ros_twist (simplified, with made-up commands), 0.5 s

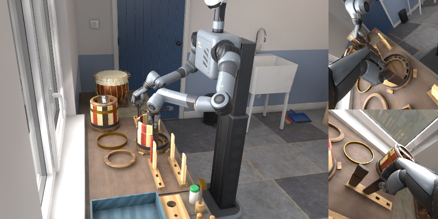R 462 -259 180, 0 1 -100, 100 -3 0, 6, tips 17 38 122, 25 61 124, 6 60 124, -13 40 59. L 426 92 197, -1 -3 -100, 9 100 -3, 6, tips 17 -37 122, 25 -60 124, 6 -59 123, -14 -43 56. Base. Camera 794 1618 980, -24 -89 -40, -97 25 3

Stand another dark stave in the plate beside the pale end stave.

right_twist: {linear: {x: 0.000, y: 0.000, z: 0.000}, angular: {x: 0.00, y: 0.00, z: 0.00}}
right_gripper: {position: 0.000}
right_thumb: {thumb_x: 0.000, thumb_y: 0.000, thumb_z: 0.000}
right_index: {index_x: 0.000, index_y: 0.000, index_z: 0.000}
right_middle: {middle_x: 0.000, middle_y: 0.000, middle_z: 0.000}
right_ring: {ring_x: 0.000, ring_y: 0.004, ring_z: -0.004}
left_twist: {linear: {x: -0.001, y: -0.002, z: -0.017}, angular: {x: 0.00, y: 0.00, z: 0.00}}
left_gripper: {position: 0.000}
left_thumb: {thumb_x: -0.008, thumb_y: 0.043, thumb_z: 0.025}
left_index: {index_x: 0.001, index_y: -0.026, index_z: 0.013}
left_middle: {middle_x: 0.000, middle_y: -0.020, middle_z: 0.012}
left_ring: {ring_x: 0.000, ring_y: 0.000, ring_z: 0.000}
cmd_vel: {linear: {x: 0.000, y: 0.000}, angular: {z: 0.000}}
